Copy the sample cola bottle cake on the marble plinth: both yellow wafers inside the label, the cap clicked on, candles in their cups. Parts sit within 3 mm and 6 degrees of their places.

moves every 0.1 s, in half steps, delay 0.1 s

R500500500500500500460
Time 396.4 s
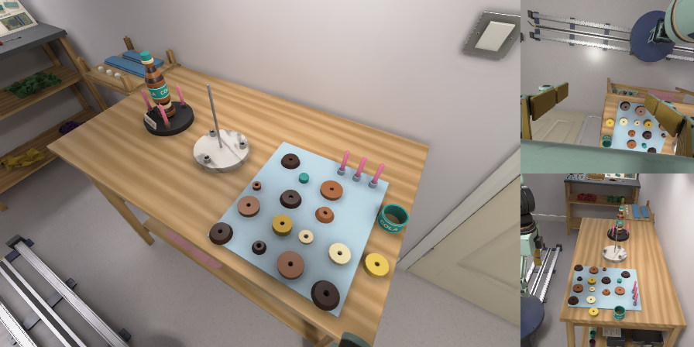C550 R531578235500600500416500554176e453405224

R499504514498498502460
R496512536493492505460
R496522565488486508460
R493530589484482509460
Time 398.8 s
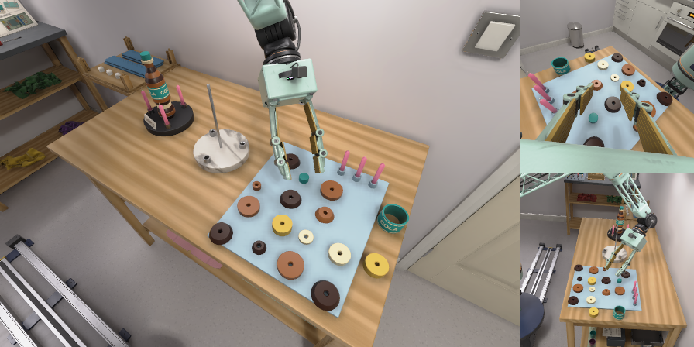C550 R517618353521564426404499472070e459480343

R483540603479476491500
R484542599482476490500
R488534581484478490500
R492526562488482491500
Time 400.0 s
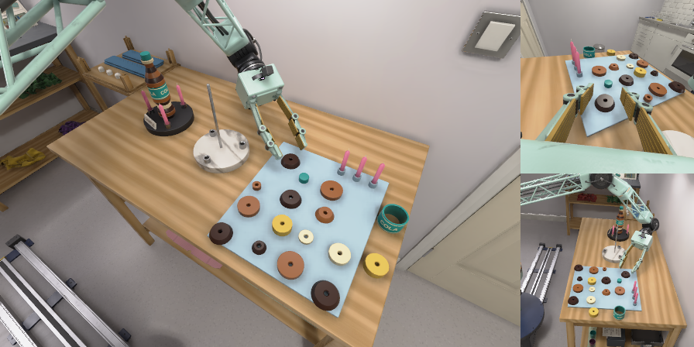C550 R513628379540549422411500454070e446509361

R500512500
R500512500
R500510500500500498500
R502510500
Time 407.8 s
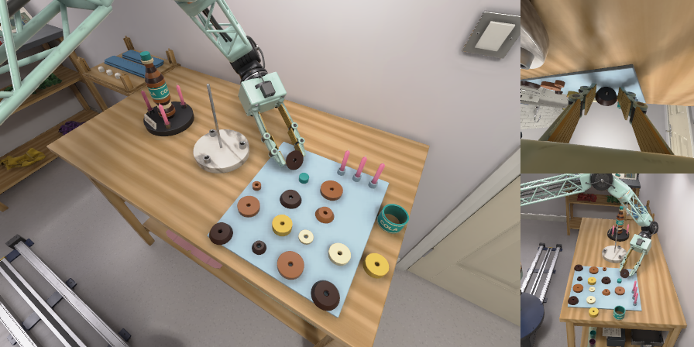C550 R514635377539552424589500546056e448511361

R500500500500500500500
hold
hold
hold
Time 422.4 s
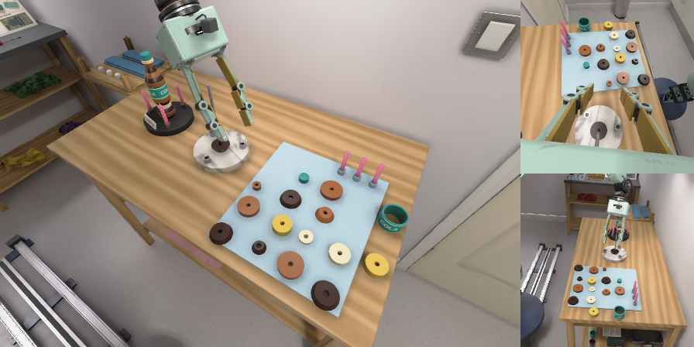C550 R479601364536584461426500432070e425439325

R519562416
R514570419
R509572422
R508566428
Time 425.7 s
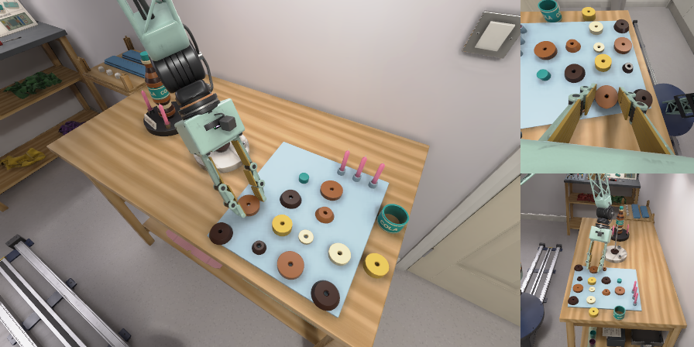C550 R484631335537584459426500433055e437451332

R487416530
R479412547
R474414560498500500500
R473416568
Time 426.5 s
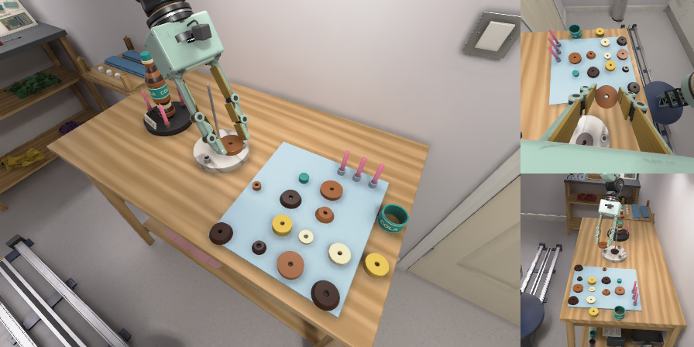C550 R475593358537584460426500432055e421432319

R471416567
R470420571
R469428577
R465450582
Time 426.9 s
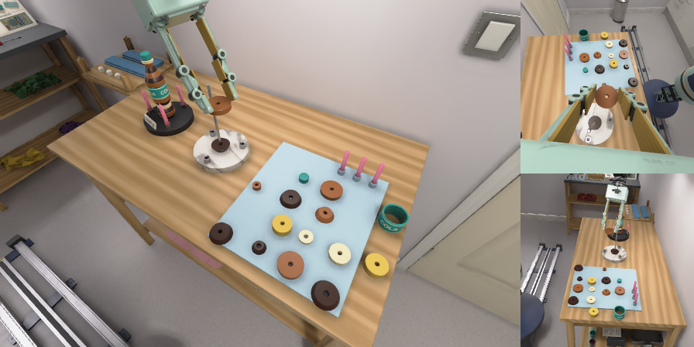C550 R468576373537584460426500432055e415430318

R464474586
R469498573
R478508552
R490508528
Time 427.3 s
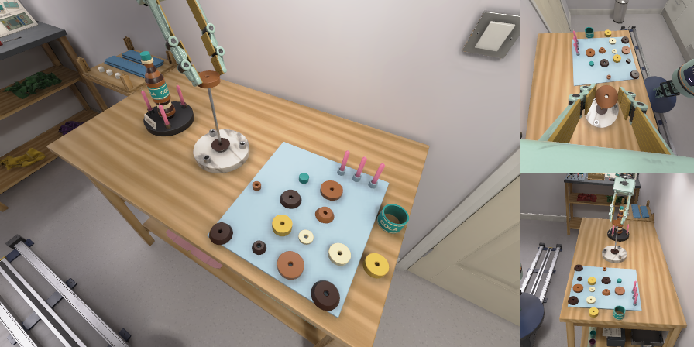C550 R462573387537583459426499433055e412435324

hold
hold
R498502500
hold
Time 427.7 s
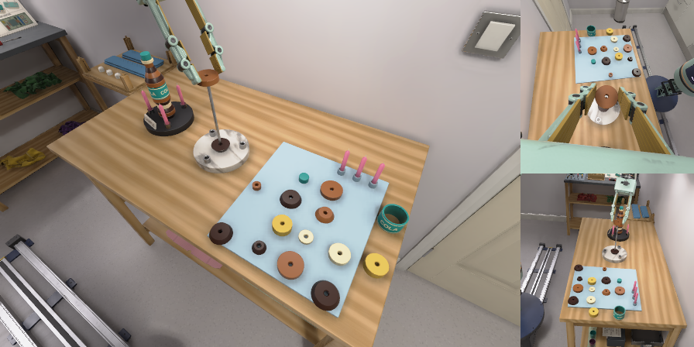C550 R462573389537584460426500432055e411437327

hold
hold
R500508500
R502516500
R502524500
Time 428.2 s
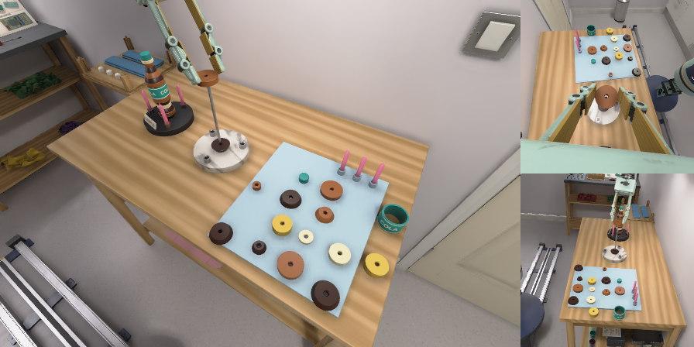C550 R462575389537584460426500432055e411438328

R500528500
R500546500
R500566500
R500584500
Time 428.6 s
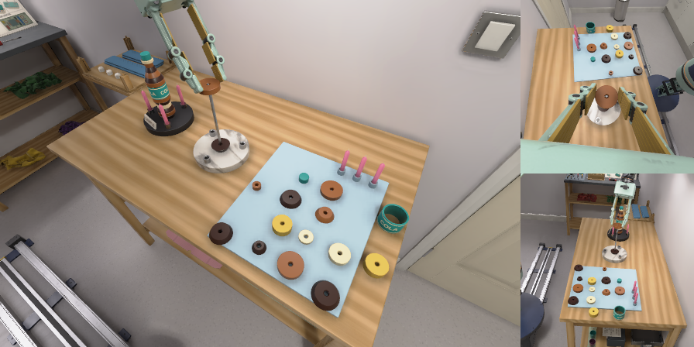C550 R462583389537584459426500433055e412442332

R500594500
R500596500
R500596500
R500596500
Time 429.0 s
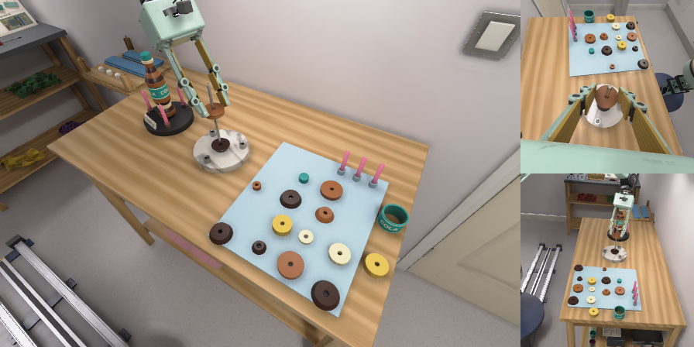C550 R462600389537583459426499433055e413450339

R500594500
R500584500
R500568500
R500546500
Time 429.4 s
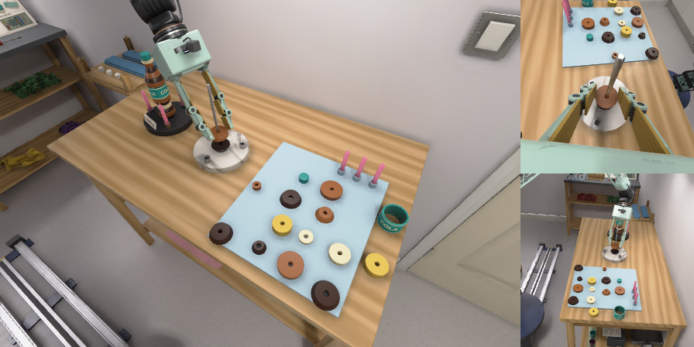C550 R462619389537583458426499433055e415461347

R500528500
R500510500
R500504500
hold
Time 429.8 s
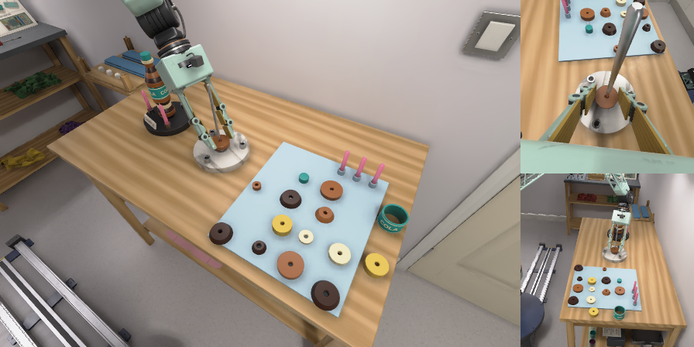C550 R462627389537584460426500432055e416465349

hold
hold
R500500500500500500514
hold
hold
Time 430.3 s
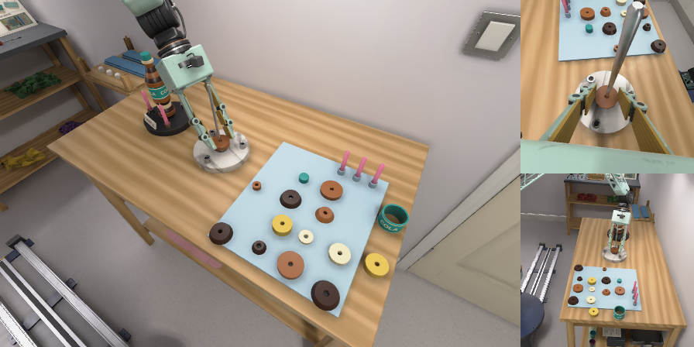C550 R462627389537584460426500432056e416465349

hold
hold
hold
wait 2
R492480510
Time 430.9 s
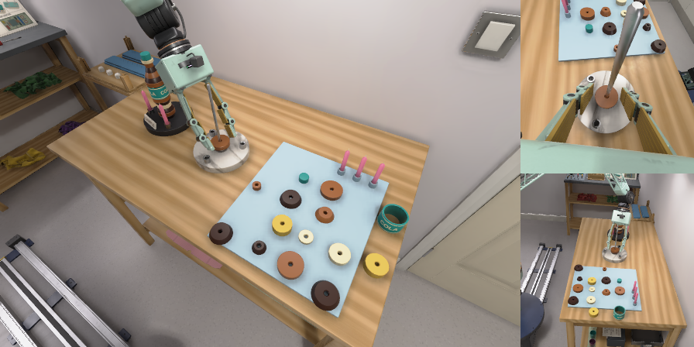C550 R462627389537584460426500432070e416465349

R481458520
R473438529
R474434527
R488442516502500502500
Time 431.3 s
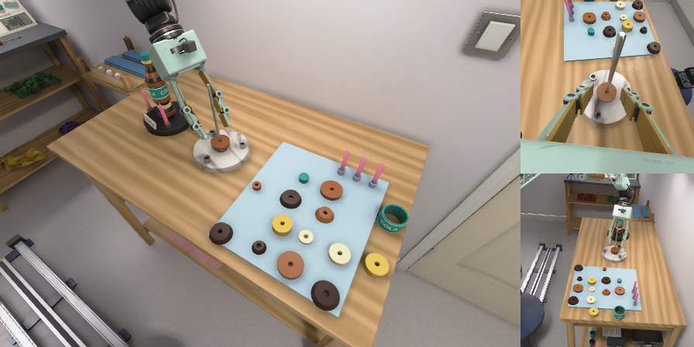C550 R457615394537584460427500432070e412460347

R507458495505500505500
R536478469508502510500
R555494447511502513500
R572504432515500516500
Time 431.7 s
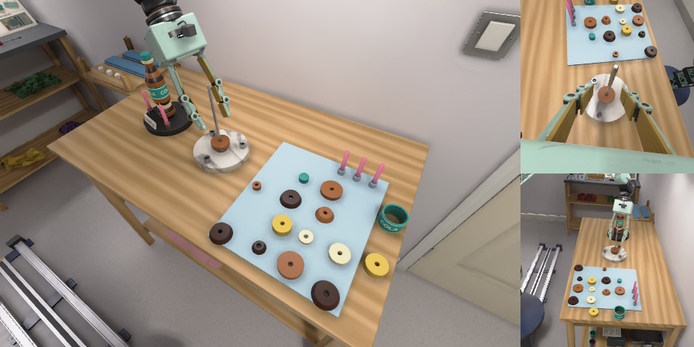C550 R463610389532588465426500432070e417451338

R576508425517500516500
R579512423517502516500
R579514423517502516500
R578518425517500516500
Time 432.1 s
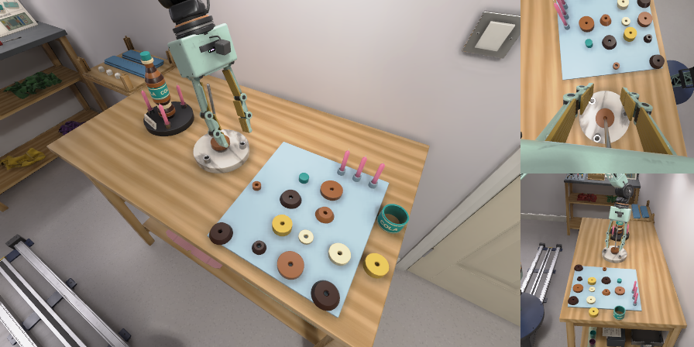C550 R477612375523594474426500433070e428443328

R578520425517500516500
R578524427517500516500
R578528425515500514500
R576532427515500514500
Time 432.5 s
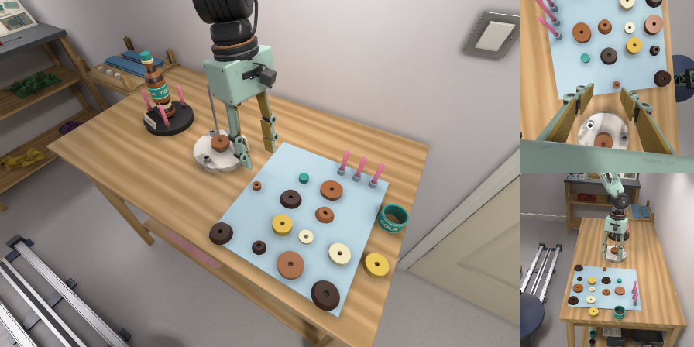C550 R496618357511599488426500432070e450437311

R571534430515500514500
R563528438514502511500
R552524450510502508500
R536518465507500506500
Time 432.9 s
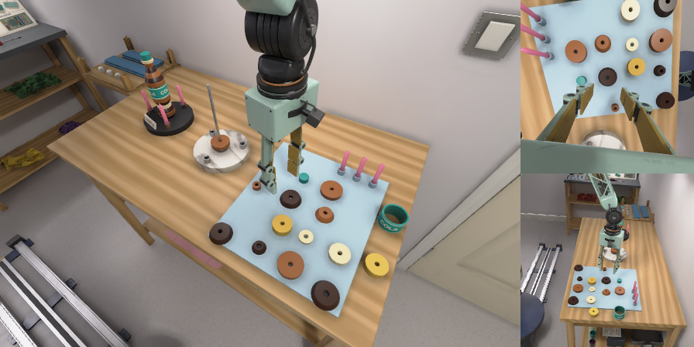C550 R509624344502600498426500433070e466439301

R526514475505500503500
R513506489
R503502495500500500500
hold
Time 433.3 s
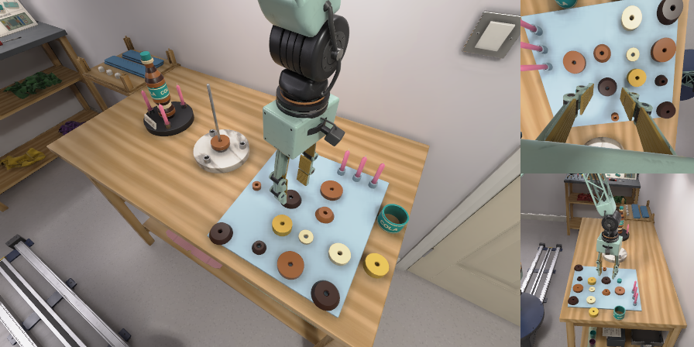C550 R512626341500600501426500433070e470440298

R500500500
hold
hold
hold
R500520500
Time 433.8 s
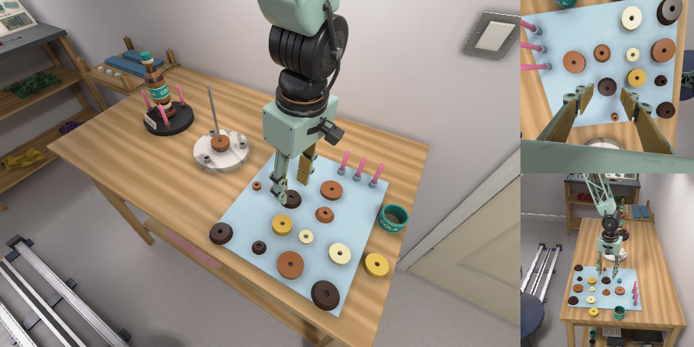C550 R512626341500600500426500433070e470440298

R500540500
R502544500
R500530500
R500512500
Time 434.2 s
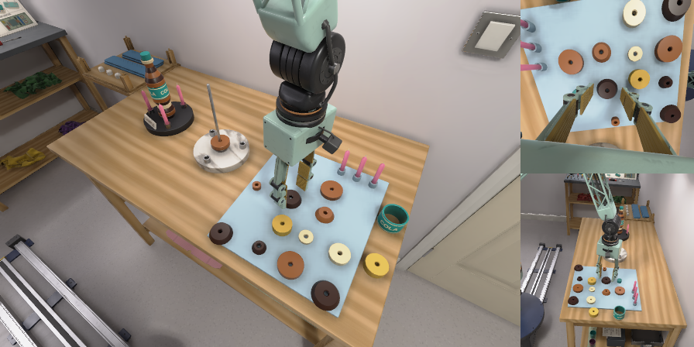C550 R512632341500600500426500433070e473444301

hold
hold
R500500500500500500476
hold
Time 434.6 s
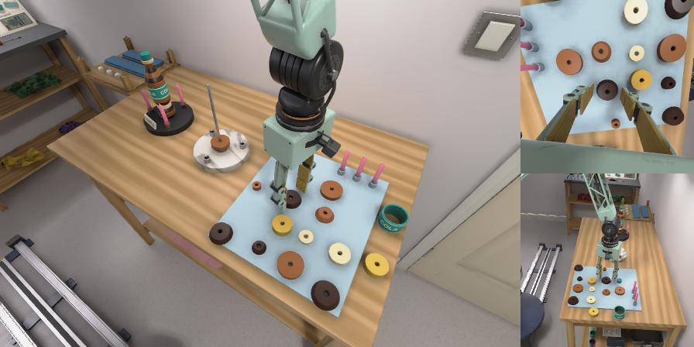C550 R512634341500600500426500433070e474445302

hold
hold
R500500500500500500496
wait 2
R500498500
hold
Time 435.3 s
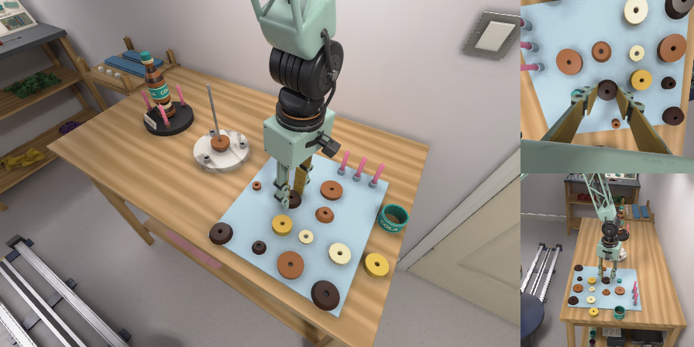C550 R512634341500600500426500433048e474445302

R500496500
R500494500
R500490500
R500488500
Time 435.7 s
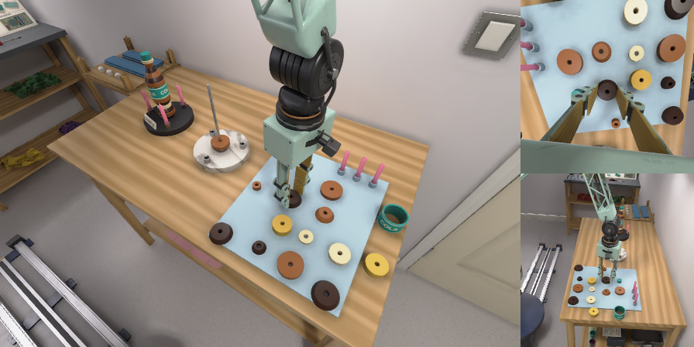C550 R512633341500600500426500433048e473444301

R500490500
hold
hold
hold
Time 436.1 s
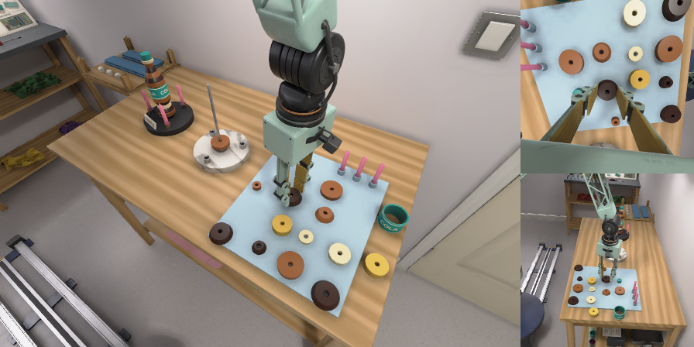C550 R512631341500600500426500433048e472443301

R500480500
R497458503
R485436513
R474432525
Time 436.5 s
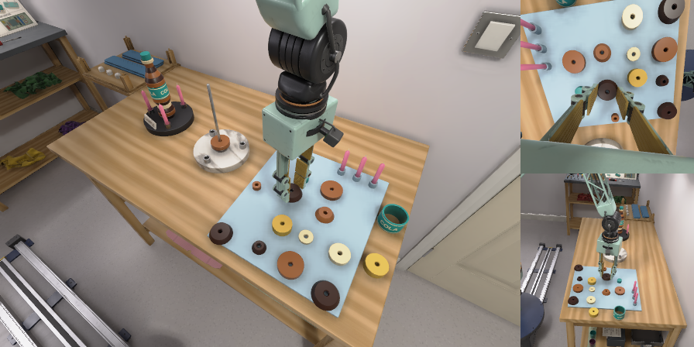C550 R511624342500600501426501433048e468438298

R459426538
R448426550
R441426554
R442426557
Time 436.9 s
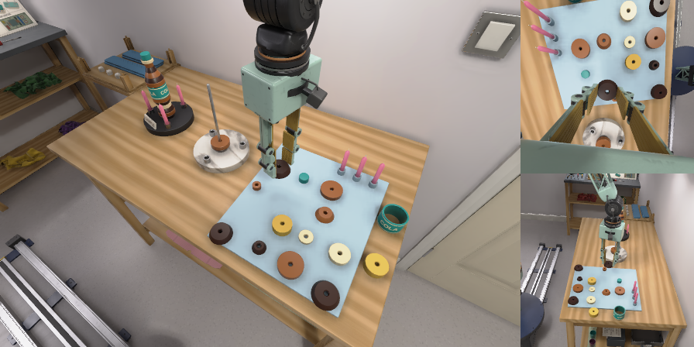C550 R503610350501600500426501433048e459431297

R442426557
R440426556
R442426557
R443426555
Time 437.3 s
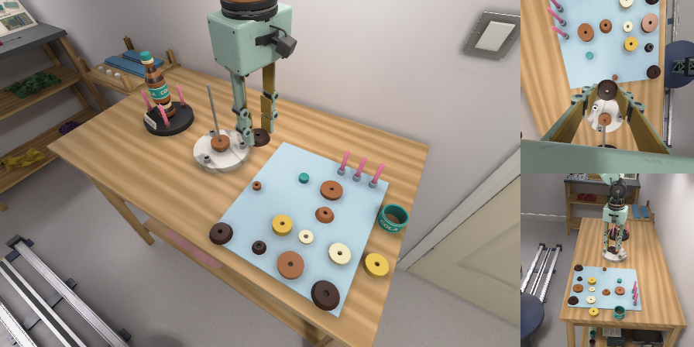C550 R489592363501600500426501433048e442423295

R442426557
R440426556
R438434560
R435446561
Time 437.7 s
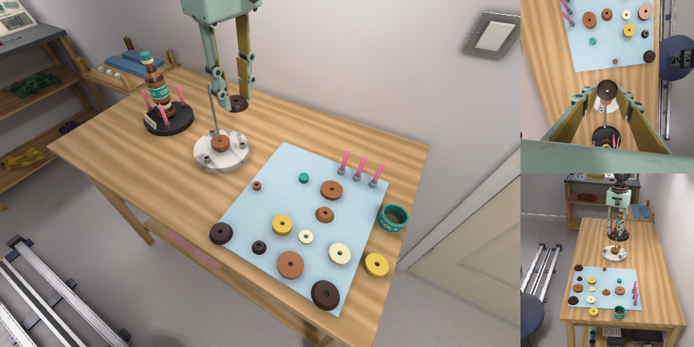C550 R478578374501600500426501433048e434419294

R435468563
R439488560
R450504548
R466510535
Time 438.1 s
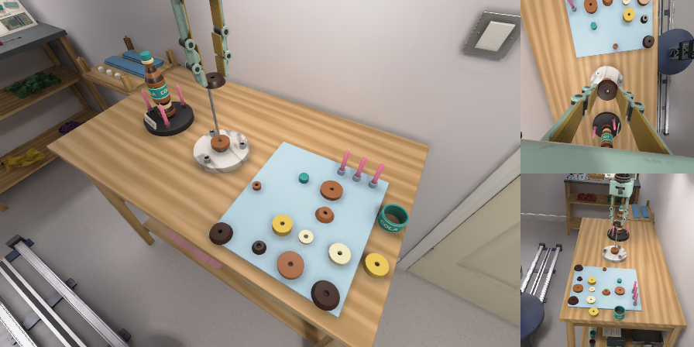C550 R464572387501600499426500433048e425419300

R482508518
hold
hold
hold
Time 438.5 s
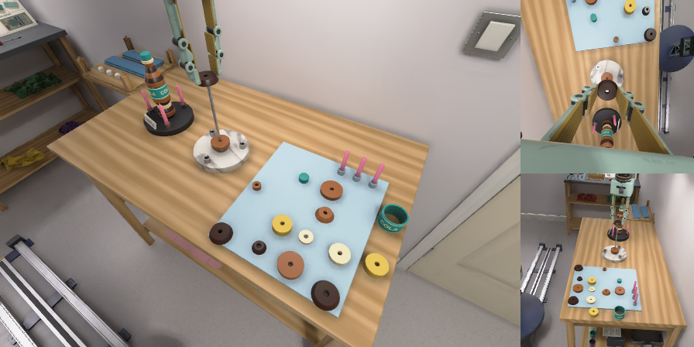C550 R461573389500600500426500432048e424420301

hold
hold
R500508500
R500516500
R500522500
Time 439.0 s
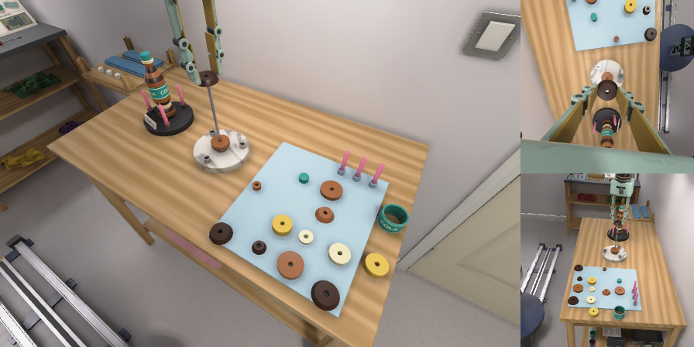C550 R461574389500600500426500433048e425421302

R500526498
R500540500
R500558500
R500576500
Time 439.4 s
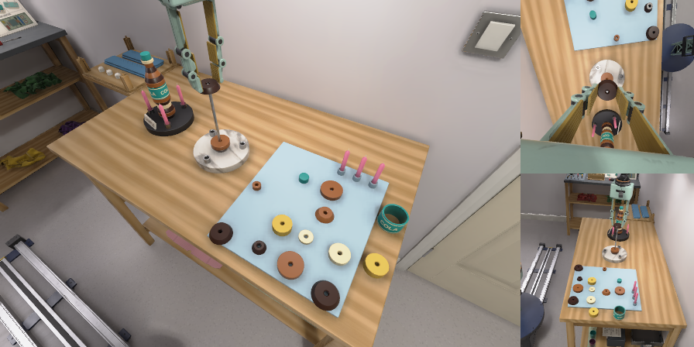C550 R462580389500600500426500433048e426422304

R502588500
R500596500
R500596500
R500592500
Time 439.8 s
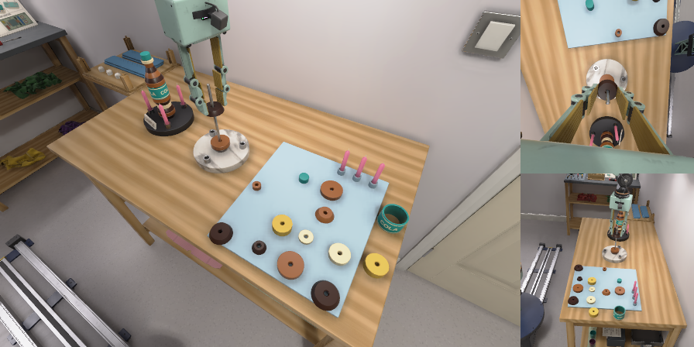C550 R462601389499600499426499433048e431433316

R500588500
R500574500
R500556500
R500538500
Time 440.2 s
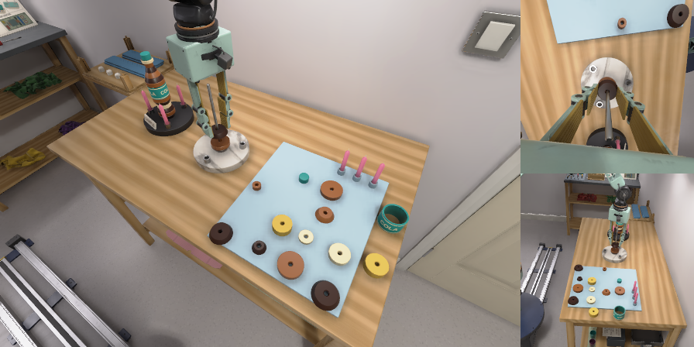C550 R462617389500600499426499433048e434439322

R500526500
R500512500
R500504500
hold
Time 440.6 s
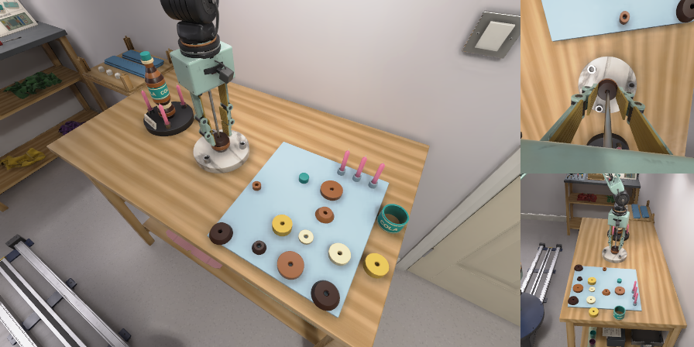C550 R462623389500600500426500433048e435443325

hold
R500500500500500500522
hold
hold
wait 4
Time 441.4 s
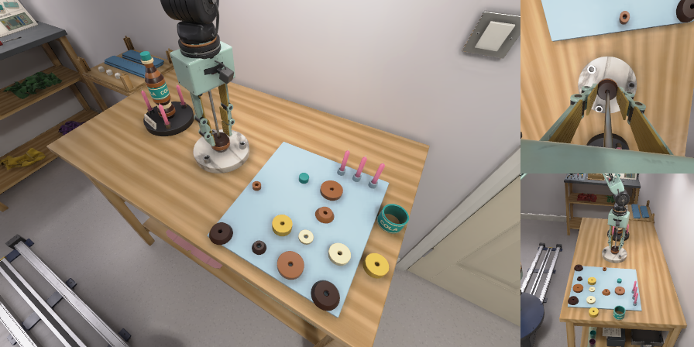C550 R462623389500600500426500433063e435443325

hold
hold
hold
R514492483
R533484464
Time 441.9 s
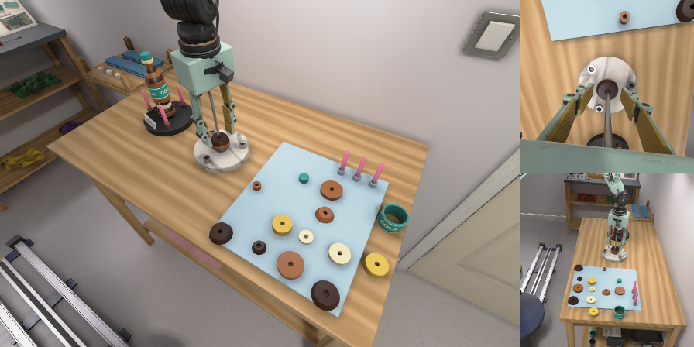C550 R462622388500600500426500433070e435442324

R552478442
R563484430
R569492419
R572502418
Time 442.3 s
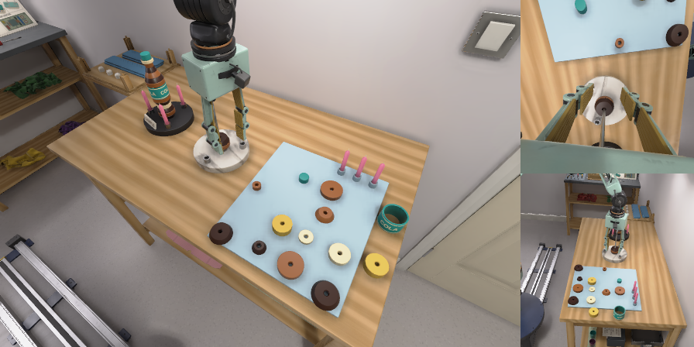C550 R475619374500600501426500433070e443437315

R572508416
R572508416
R572508418
R572510416
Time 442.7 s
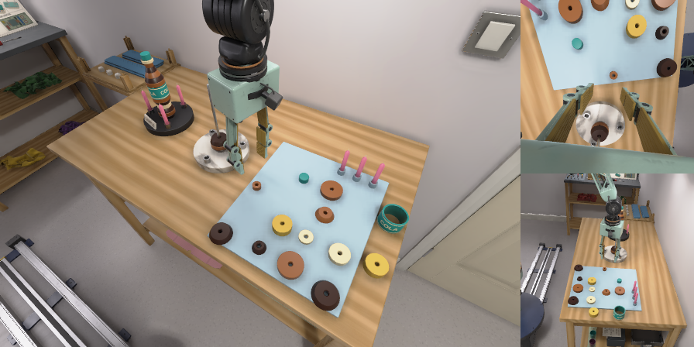C550 R490621356499600501426500432070e454435306

R574508416
R572508416
R572508416
R572510418
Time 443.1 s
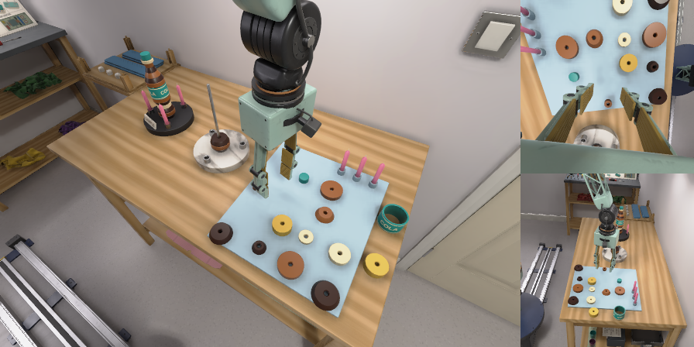C550 R503622341499600501426500432070e463435298

R572510416
R572510416
R572508416
R572508418
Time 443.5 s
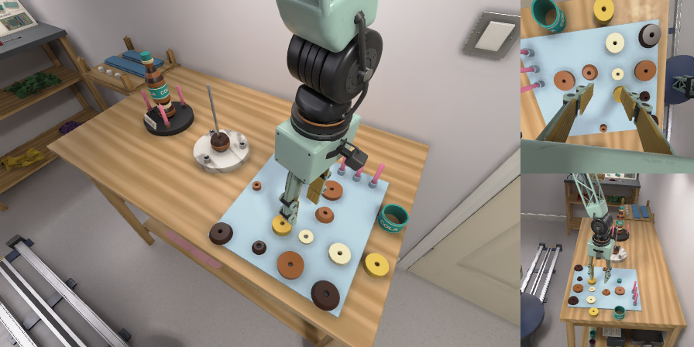C550 R520624321499600501426500433070e477436285

R569508419
R566508423
R553506438
R538504457
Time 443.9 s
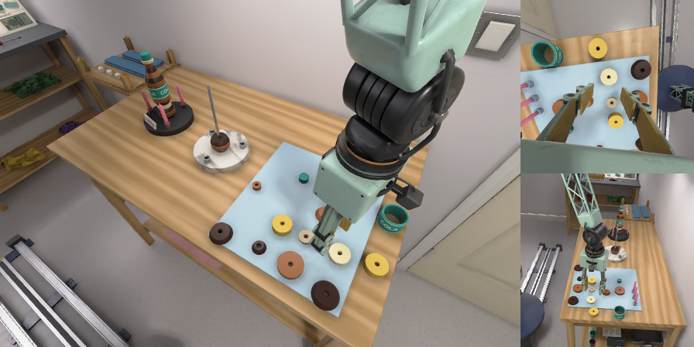C550 R532625306499600501426500433070e484437277

R519502478
R508502493
hold
hold
